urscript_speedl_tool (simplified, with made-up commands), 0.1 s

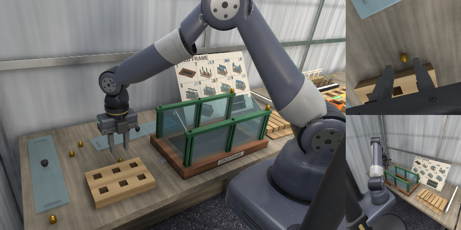R -144 442 611, 0 100 0, 85 0 52, 34. Base. Camera 504, 3 46 89, 100 -6 0

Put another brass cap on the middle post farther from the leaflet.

speedl(in_tool([0.000, 0.003, 0.007, 0.00, 0.00, 0.00]), a=5)
rq_move(176)
set_base([0.000, 0.000, 0.00])
